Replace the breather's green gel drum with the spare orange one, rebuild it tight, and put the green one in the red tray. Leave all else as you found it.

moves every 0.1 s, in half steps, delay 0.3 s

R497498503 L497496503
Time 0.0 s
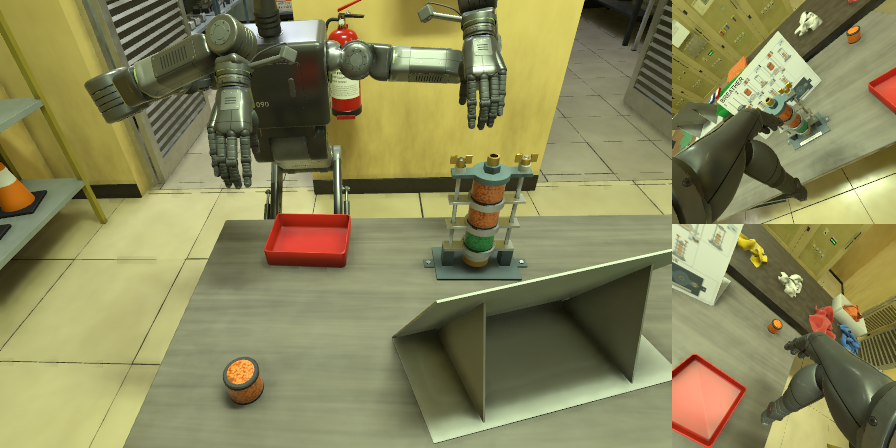C538 R451596419500600500498500400096t515488623i521606624m504606625r487607622l472604602e378573461 L560590452500600500502500600096t515512623i521394624m504394625r487393622l472396602e586593529

hold
L496496501
L492498499498500501500
L487496498e499506493
L483496496497500503500e497506487
L478494492496498501500e497506484
L474492491494498502500e497506484
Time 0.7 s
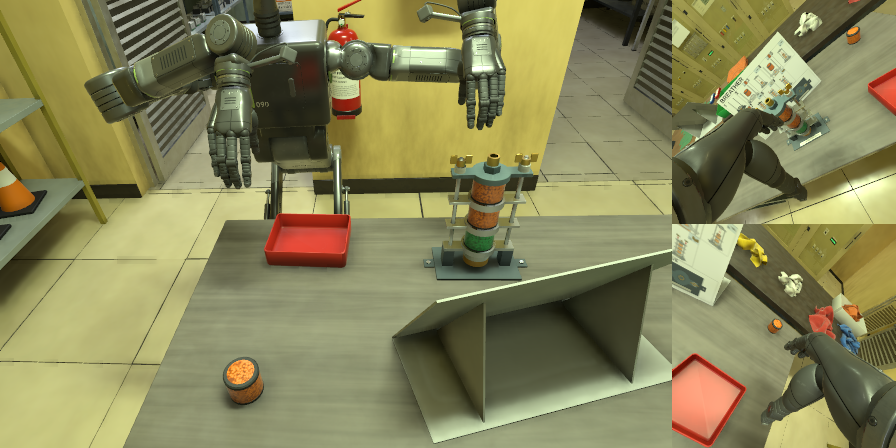C538 R451596419500600500498500400096t515488623i521606624m504606625r487607622l472604602e378573461 L559590452499600500502500600096t515512623i521394624m504394625r487393622l472396602e586593529

L469490492e496504477
L465488490494500502500e495502475
L461488488494500502500e496500477
L458486488494500502500e496496477
L457484489493500501500e496494477
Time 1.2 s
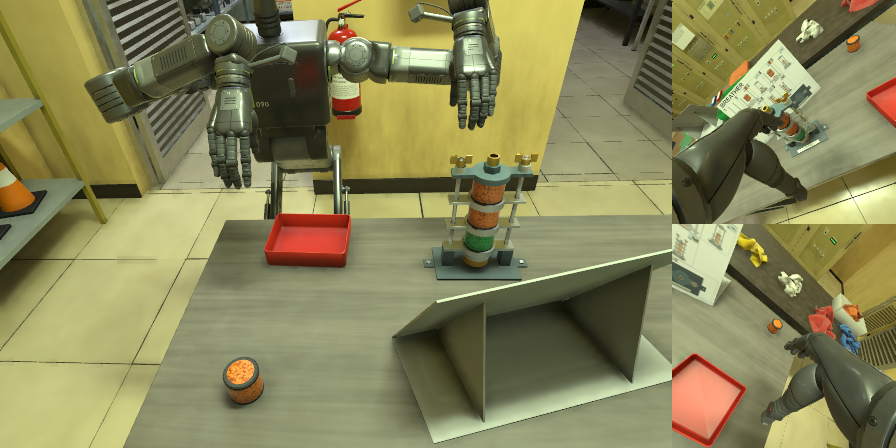C538 R451596419500600500498500400096t515488623i521606624m504606625r487607622l472604602e378573461 L554589450498600497501503600096t515512623i521394624m504394625r487393622l472396602e586594525

L457482489493502501500e495492475
L457482492493502501500e496488480
L458480494492500499500e495486478
L459480495492500499500e496482483
L462480495493500498500e496480483
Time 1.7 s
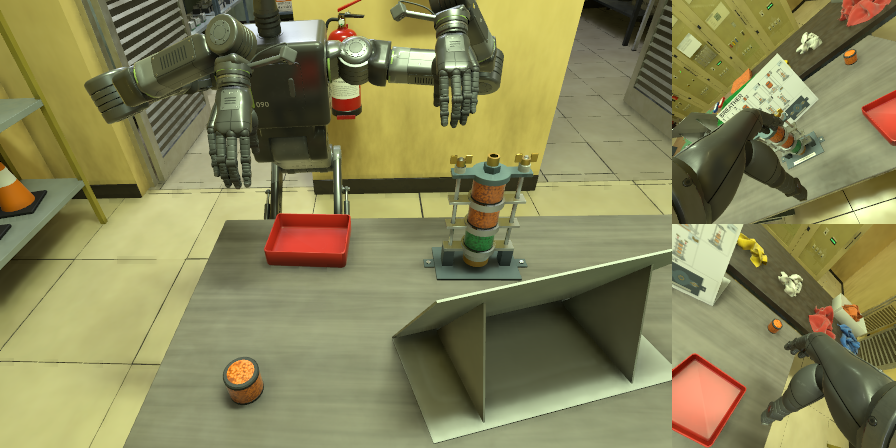C538 R451596419500600500498500400096t515488623i521606624m504606625r487607622l472604602e378573461 L544586446497600491502509600096t515512623i521394624m504394625r487393622l472396602e584593519

L468480496493500498500e497480487
L473482499e499482493
L474486501494500500500e499484496
L480488501496500498500e499486496
L484490500496500498500e499492496
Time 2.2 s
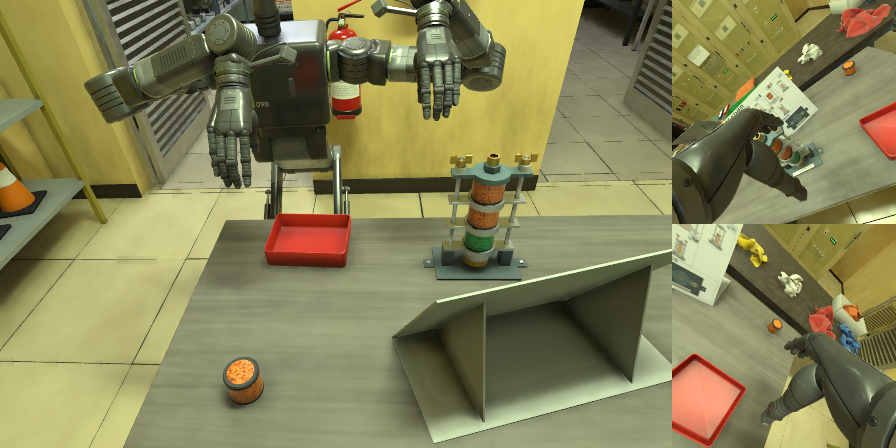C538 R451596419500600500498500400096t515488623i521606624m504606625r487607622l472604602e378573461 L536582444499599485502515599096t515512623i521394624m504394625r487393622l472396602e583588514

L491492502e499492498
hold
L497496503
hold
hold
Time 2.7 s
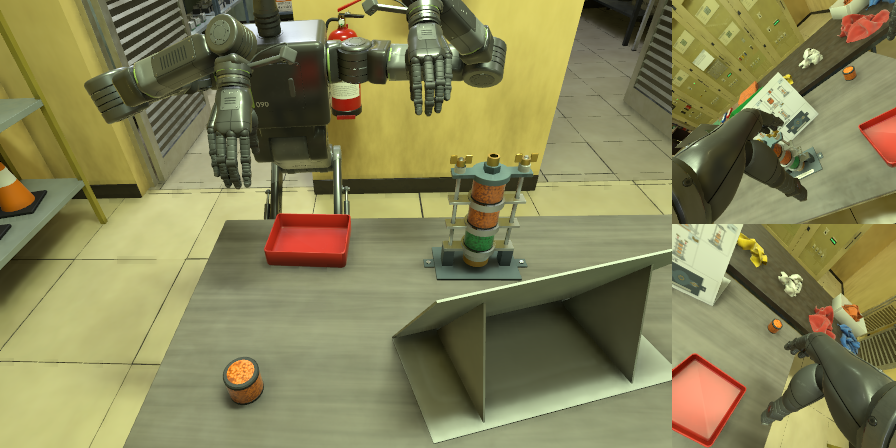C538 R451596419500600500498500400096t515488623i521606624m504606625r487607622l472604602e378573461 L533580444499599483502517598096t515512623i521394624m504394625r487393622l472396602e583585513

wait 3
L497496505
hold
L495494504
L497496503
hold
hold
R481492508497500500500e480486507
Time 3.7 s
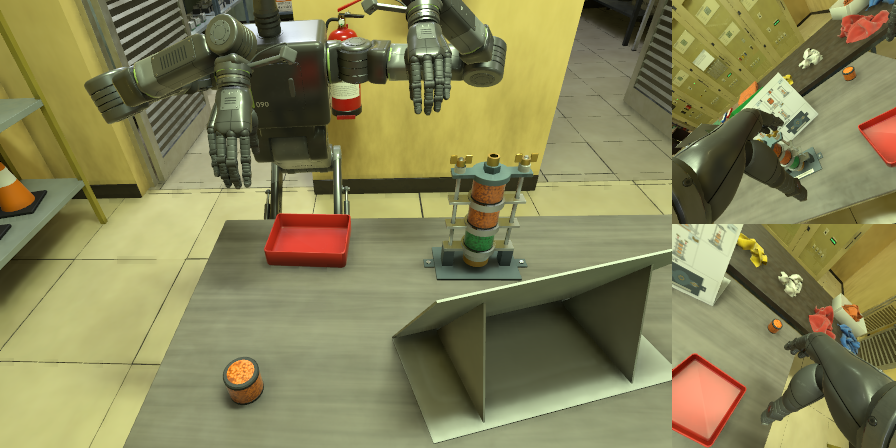C538 R451596419500600500498500400096t515488623i521606624m504606625r487607622l472604602e378573461 L532580444499599483502517598096t515512623i521394624m504394625r487393622l472396602e583585512

R457484518494500500500e453476516
R427474528493500501500e427478525
R408470536492500499500e416488531
R397468540492500499500e403478546
R397466540492500499500e400472556
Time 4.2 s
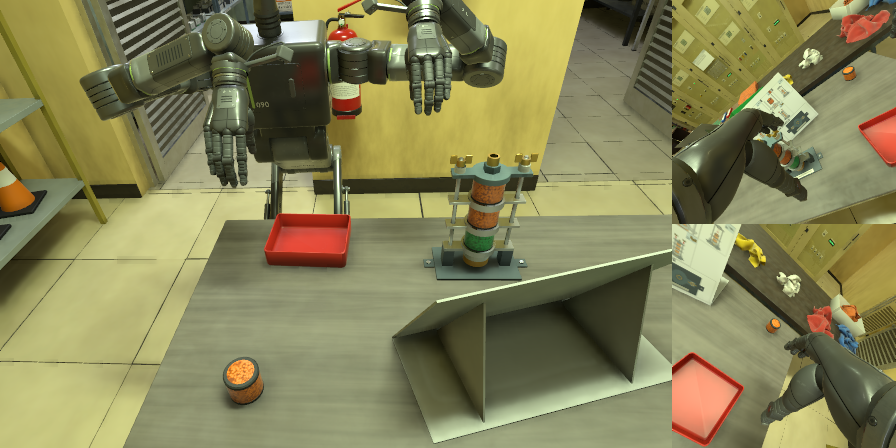C538 R448595420500600499498499400096t515488623i521606624m504606625r487607622l472604602e374571462 L532580444499599483502517598096t515512623i521394624m504394625r487393622l472396602e583585512

R397464540490500501500
R397466540490500501500
R396466538490500501500
R397468540493500501500
R408470536493500501500
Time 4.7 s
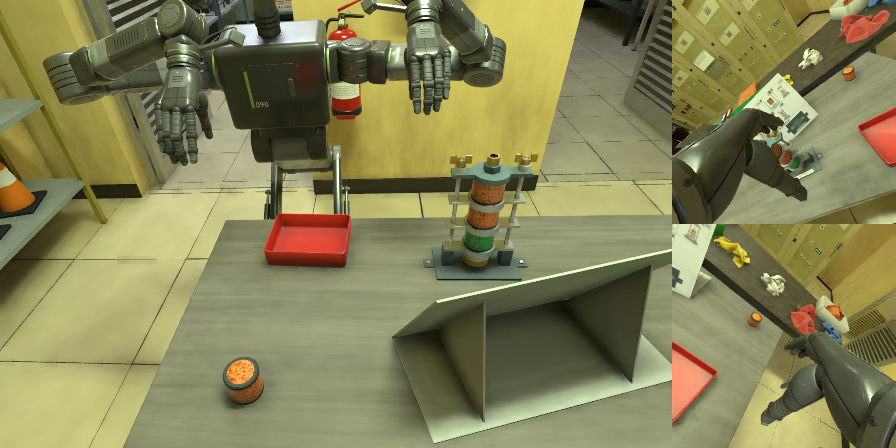C538 R427588428500600492498492400096t515488623i521606624m504606625r487607622l472604602e351566473 L532580444499599483502517598096t515512623i521394624m504394625r487393622l472396602e583585512

R425476529493500501500
R455484517
R479492510
hold
hold
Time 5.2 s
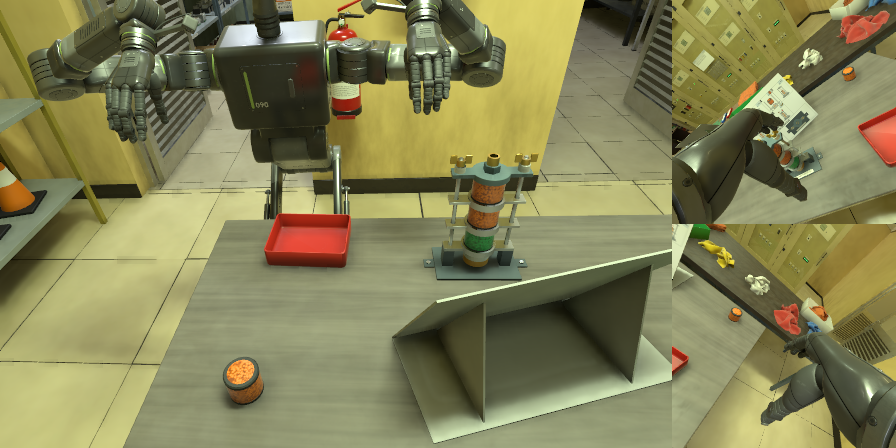C538 R403581436500599484498484401096t515488623i521606624m504606625r487607622l472604602e332569488 L532579444499598483502517598096t515512623i521394624m504394625r487393622l472396602e583585512

hold
hold
hold
R497496503
hold
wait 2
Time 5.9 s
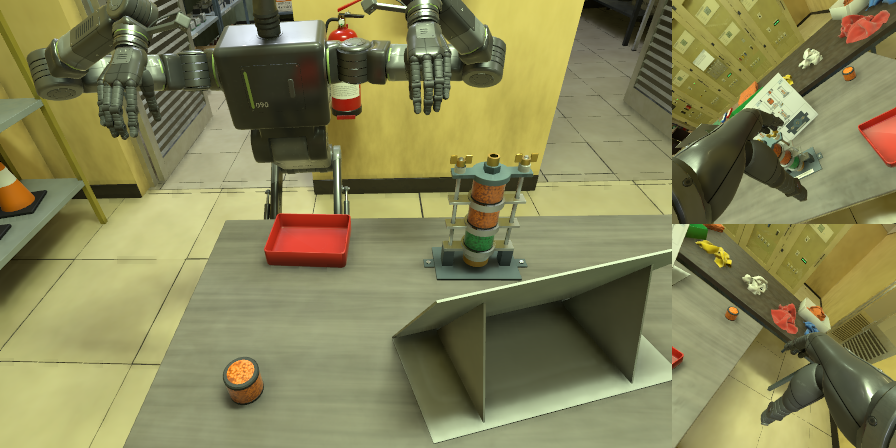C538 R399580437500598482498482402096t515488623i521606624m504606625r487607622l472604602e331569490 L532580444499599483502517598096t515512623i521394624m504394625r487393622l472396602e583585512

B500501501
B501509507
R500498503 B503521517
B506534529
B507546538
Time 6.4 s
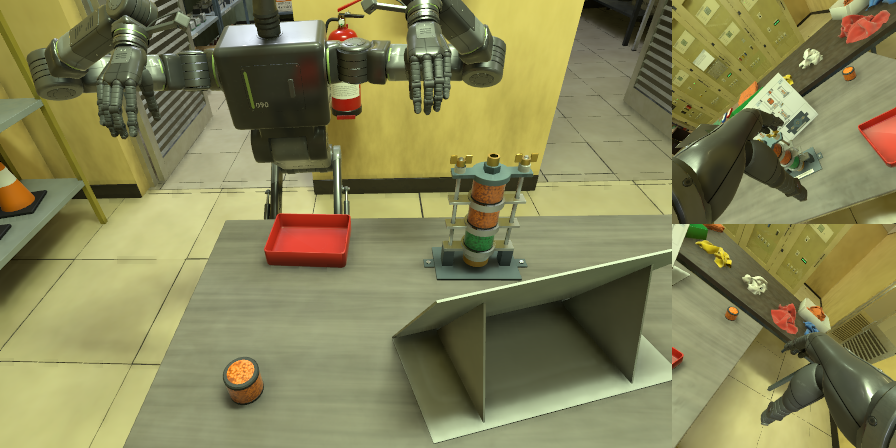C538 R399579437500598482498482402096t515488623i521606624m504606625r487607622l472604602e331569490 L532579444500599483502517598096t515512623i521394624m504394625r487393622l472396602e583585512

B508555545
B508561550
B508562552
B508561551
B507557547
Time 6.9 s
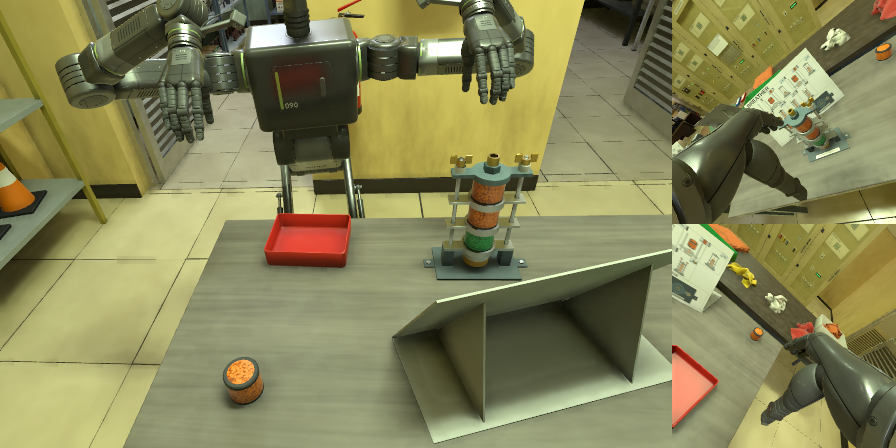C538 R431579429502598483509482402096t515488623i521606624m504606625r487607622l472604602e357569475 L562580451501599483491517598096t515512623i521394624m504394625r487393622l472396602e605585525

B507549541
B506541534
B504528524
B502515513
hold
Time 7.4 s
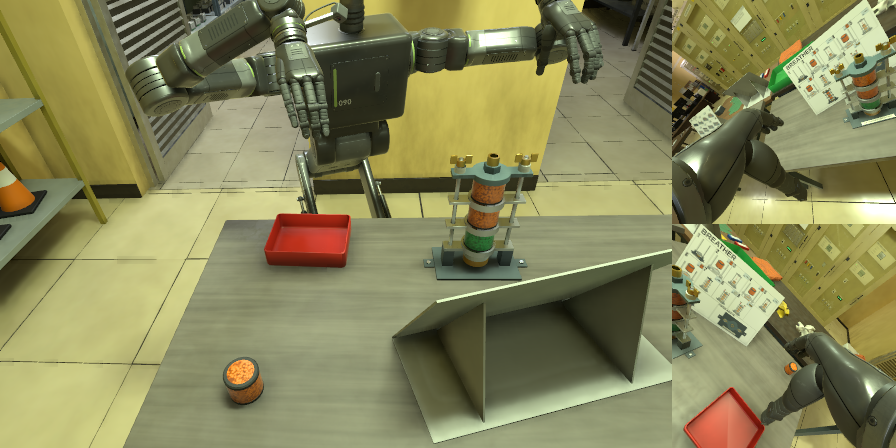C538 R483579425504598483525483405096t515488623i521606624m504606625r487607622l472604602e402569457 L609580469504599483474517595096t515512623i521394624m504394625r487393622l472396602e638585548

hold
hold
hold
hold
hold
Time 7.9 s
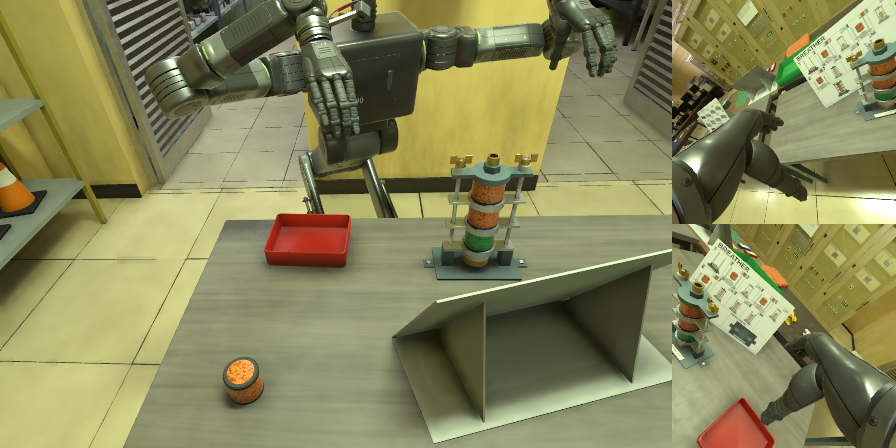C538 R495579425506598483530482406096t515488623i521606624m504606625r487607622l472604602e413569454 L619579475505598483470517594096t515512623i521394624m504394625r487393622l472396602e646585555

hold
hold
hold
Ri499500500m500491500r500498500
Ri497500500m500470494r500475500l501490505
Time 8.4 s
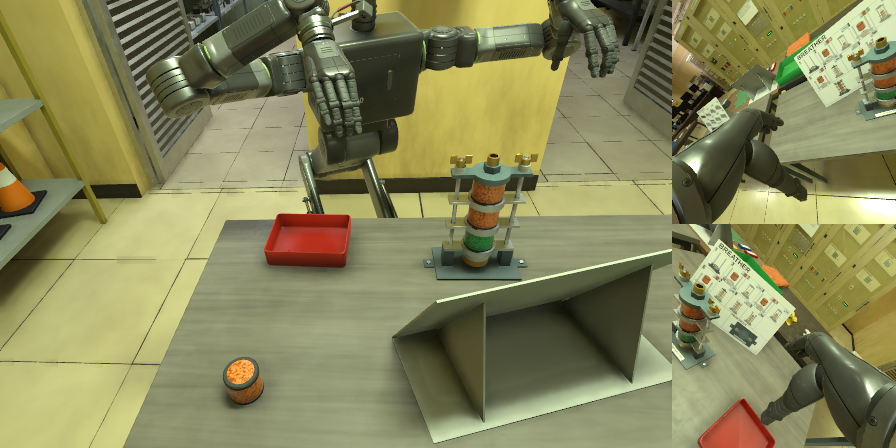C538 R497579425505598483530482406096t515488623i521606624m504606625r487607622l472604602e414569453 L620580475505599483470517594096t515512623i521394624m504394625r487393622l472396602e646585556

Ri495500500m501447474r501445484l504460505
Ri495500500m502448453r502440459l507437484
Rm502468456r502460446l506447458
Rl502474457
Rm501499492l501496471
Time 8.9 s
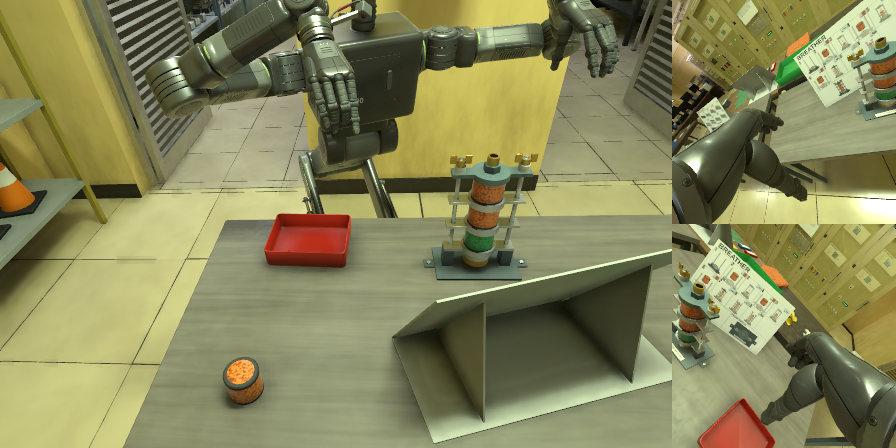C538 R496579425506598483530482406087t515488623i518606624m504575619r488580621l473591608e414569453 L620580475505599484470517594096t515512623i521394624m504394625r487393622l472396602e646585556

Rm500500498l500501489
Ri500498501r501500498
R490508488502502499500t500506502i500490502
R476522465502506496500t500511502i500489502l501500499
R461540439503510495500t500511501i500488501
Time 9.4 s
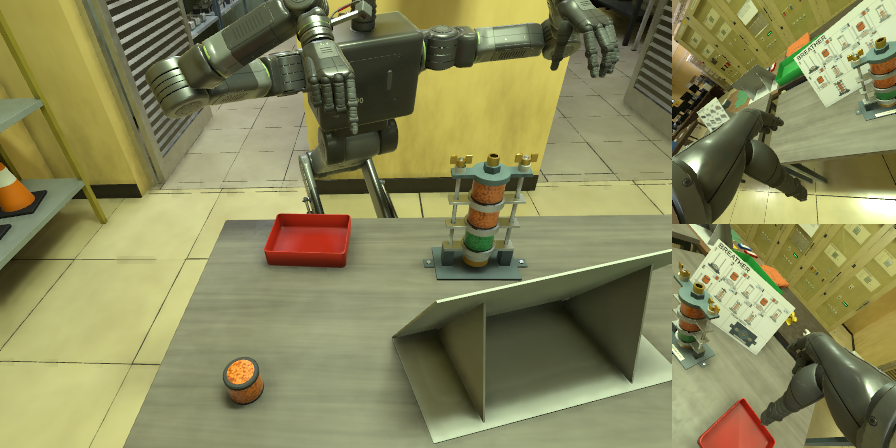C538 R496579425506598483530482406072t515488623i515605624m506544575r490540567l478539561e414569453 L620580475505599483470517594096t515512623i521394624m504394625r487393622l472396602e646585556

R450550422505514493500t500511500i500496500
R445558413506516492500t500502499i500497499
R445558410505516490500t500503500
R444560409505516490500t500506500i500493500m500500499
R444558409504516492500t500518500i500483500m500500497r499500497l500500498
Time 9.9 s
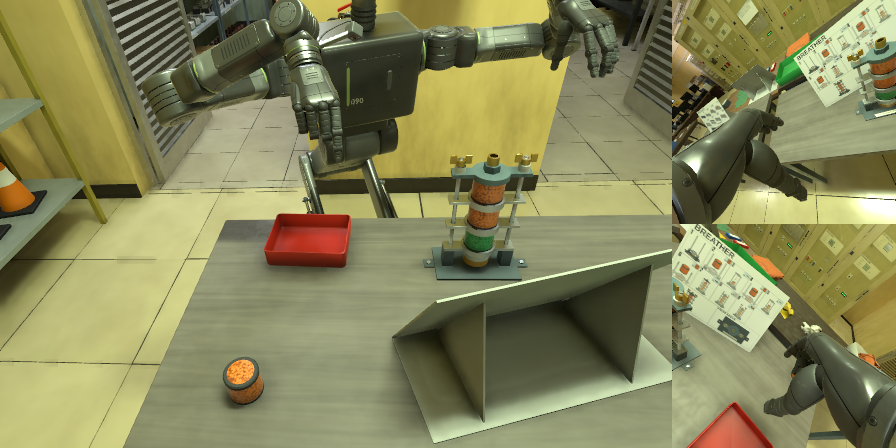C538 R489587413508599486522485404051t515501625i515592626m506544575r491540566l479539560e409575455 L620580475505599483470517594096t515512623i521394624m504394625r487393622l472396602e646585556

R444558412504516492500t500501500i500501500m500499500r499500500l500501500
R445558410504516492500i500506500m500500501l500500501
R445558410505516490500r500500502l500500501
R445558410505518490500
R445558410504518492500
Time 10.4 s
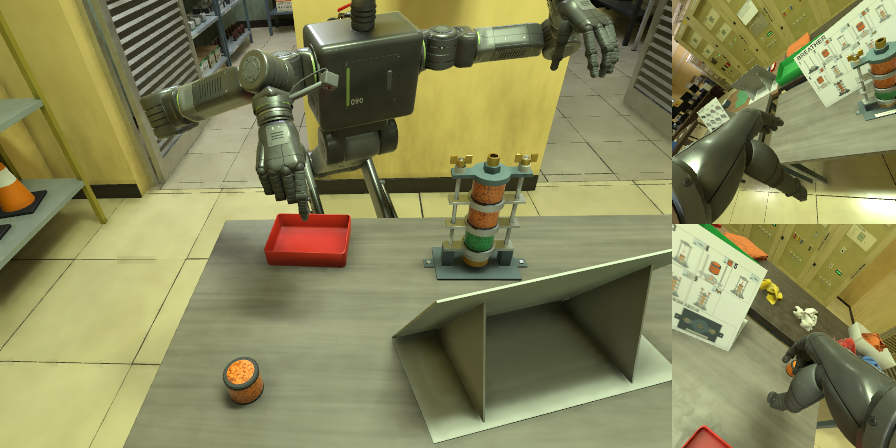C538 R477602390513599490508488401038t515510625i515583626m506543573r490540565l479539559e404583458 L620579475505599483470517594096t515512623i521394624m504394625r487393622l472396602e646585556

R446556412504516492500
R447558409504516492500
R447558409505516490500
R447558409504516492500
R448556411504516492500
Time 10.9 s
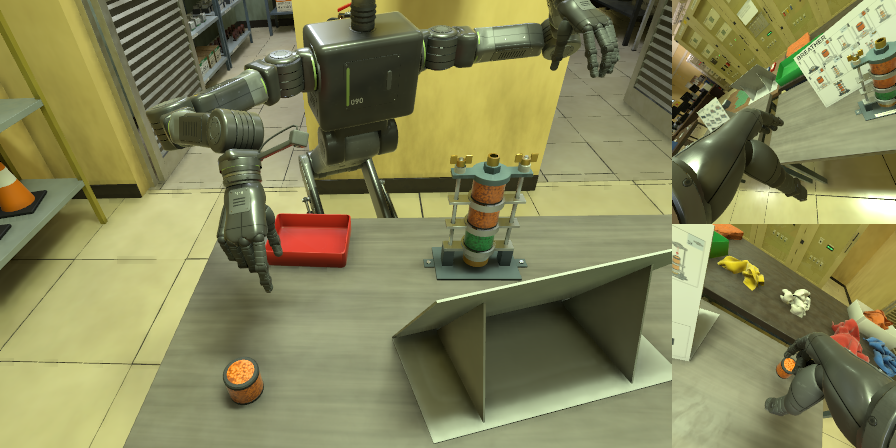C538 R464617368519598493494494400048t515504625i515590626m506544575r490540566l479539560e406589457 L620579475505598483470517594096t515512623i521394624m504394625r487393622l472396602e646585556

R453550419503516495500
R463540434503512495500
R477524457502508496500
R490510479
hold
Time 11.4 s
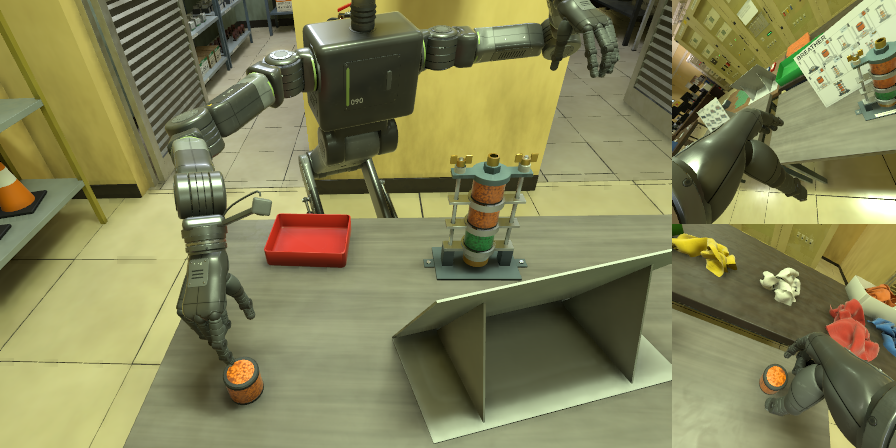C538 R452631347524597495481499402048t515504625i515590626m506544575r490540566l479539560e418593449 L620579475505599484470517594096t515512623i521394624m504394625r487393622l472396602e646585556

hold
hold
hold
hold
R501496502
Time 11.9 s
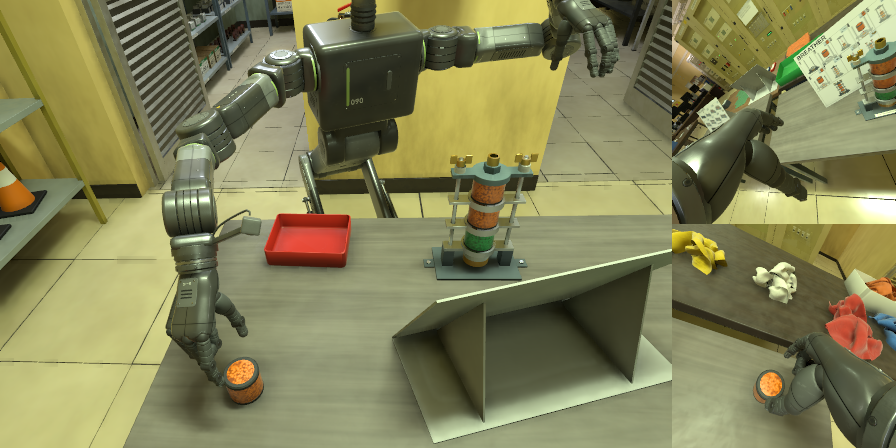C538 R450634343525597495479500402048t515504625i515590626m506544575r490540566l479539560e424594446 L620579475505598483470517594096t515512623i521394624m504394625r487393622l472396602e646585556

R504496502
hold
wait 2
R500518506
R500538506
R498556507
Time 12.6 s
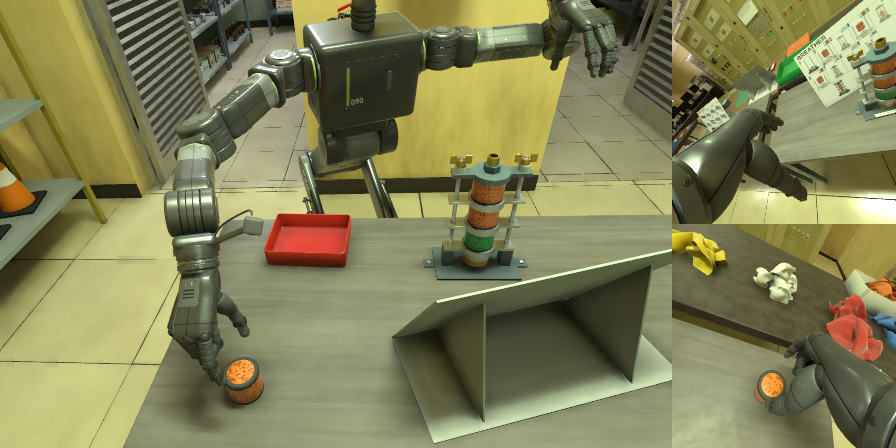C538 R450634342525597495479500402048t515504625i515590626m506544575r490540566l479539560e425594446 L620579475505599484470517594096t515512623i521394624m504394625r487393622l472396602e646585556

R500554503
R500552503
R500542503
R500526503
hold
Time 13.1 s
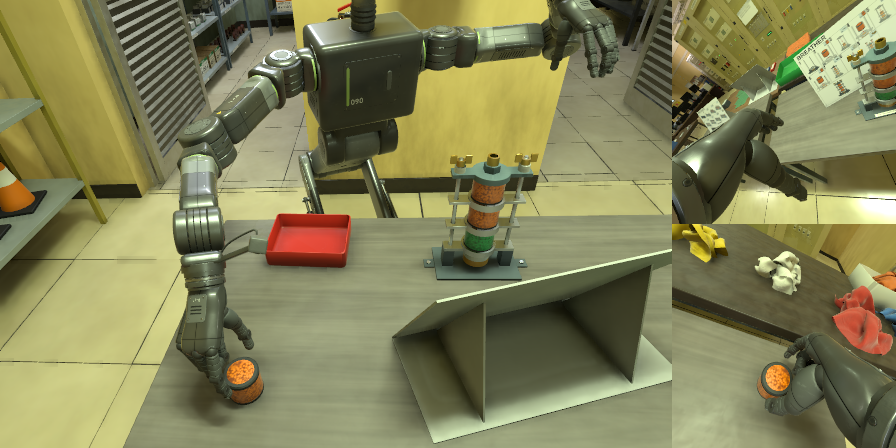C538 R450643343525597495479500402048t515504625i515590626m506544575r490540566l478539560e424598446 L620579475505599484470517594096t515512623i521394624m504394625r487393622l472396602e646585556

hold
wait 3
R497496503
hold
hold
hold
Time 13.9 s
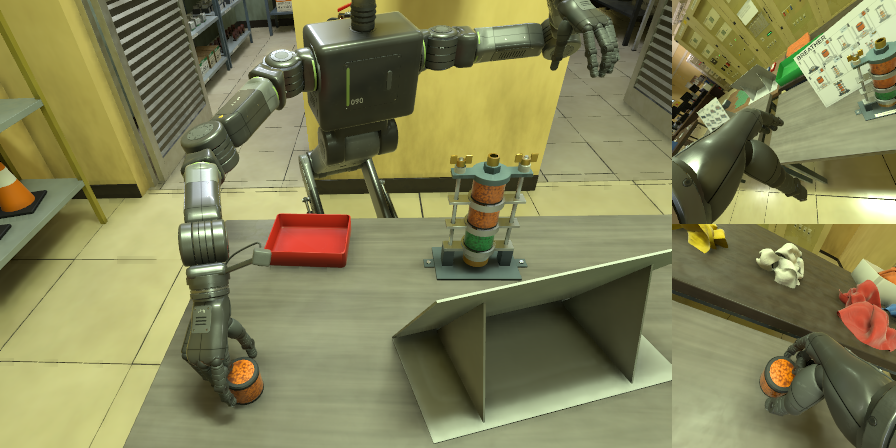C538 R450649343525597495479500402048t515504625i515590626m506544575r490540566l478539560e425600447 L620579475505599483470517594096t515512623i521394624m504394625r487393622l472396602e646585556

Rt500502500i500498500
Rt500508500i500492500
Rt500511500i500488500
Rt500511500i500489500
Rt500510500i500489500
Rt500501500i500498500
Rt500504499i500494499m500500498r500500498l500500499
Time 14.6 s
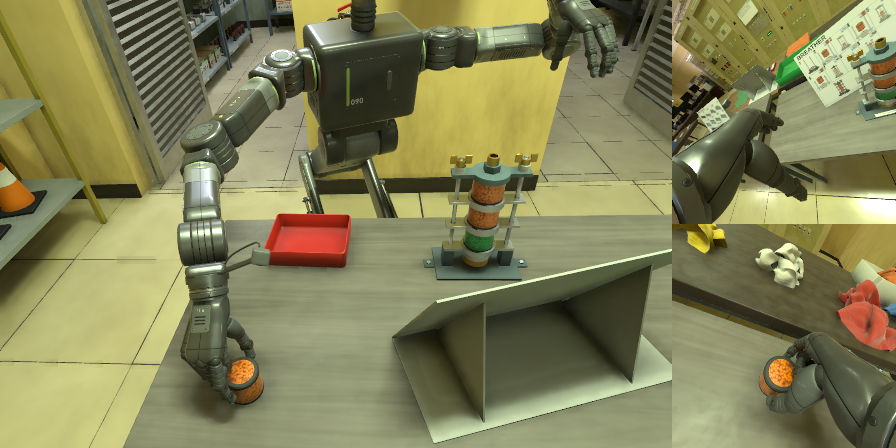C538 R450649343525597495479500402039t515510625i515583626m506544575r490540566l478539560e424600447 L620579475505599484470517594096t515512623i521394624m504394625r487393622l472396602e646585556

Rt500509499i501490499m500500497r500500497l501500497
R501494502t500511499i501489499m500500497
R503472503t500513499i501488499m500500497r500500497l501501497
R508448509t501513499m500500497r500500497l501501497
R527446535m500500497
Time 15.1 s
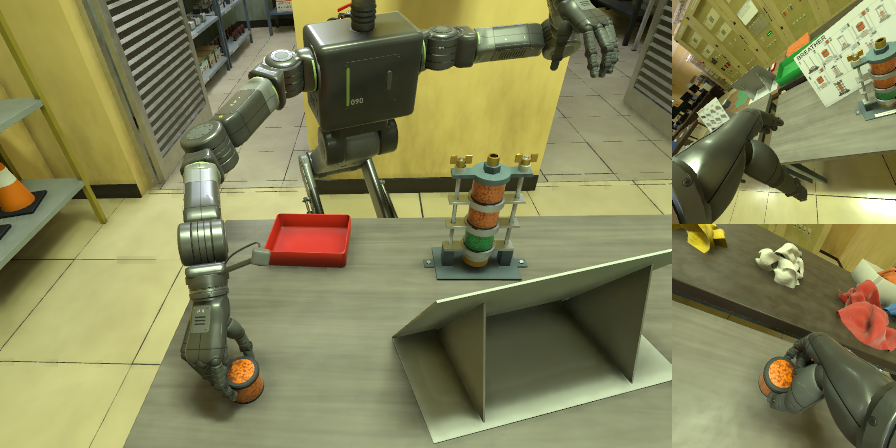C538 R450649343525597495479500402035t515512624i515580625m506544572r490540564l479539558e424600447 L620579475505599484470517594096t515512623i521394624m504394625r487393622l472396602e646585556

R553464563500498500500m500500497r500500497l500500498
R573484583500496500500m500500497l500500498
R581492589500496500500
R583498592500496500500m500500497r500501498l500501498
R580500592502494499500e476496515
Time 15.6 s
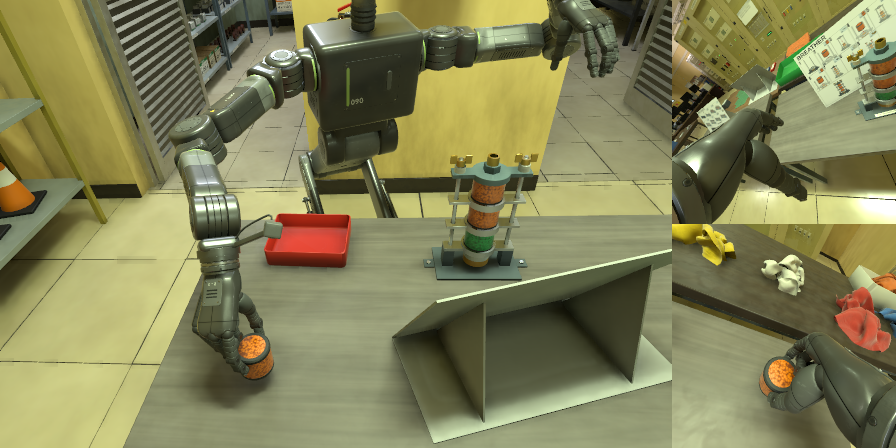C538 R455641349525597494479500402034t515513624i515580625m506544568r490540560l479540554e418597449 L620579475505599484470517594096t515512623i521394624m504394625r487393622l472396602e646585556

R582500593502494499500m500500497r500501498l500501498
R582498593502494499500
R583498592
R583500592502496499500m500501499r500501499
R582498591500496500500
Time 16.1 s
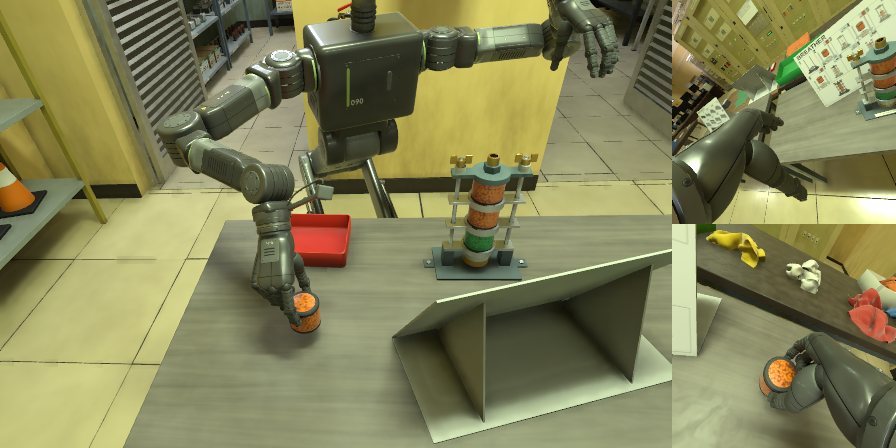C538 R476640373525597495483499401034t515513624i515580625m506544564r490541557l478541552e410597454 L620580475505599484470517594096t515512623i521394624m504394625r487393622l472396602e646586555

R583498592500494500500
R582498591500494500500r499502499l500501500
R582498591503494500500
R580498592
R580498592502496499500
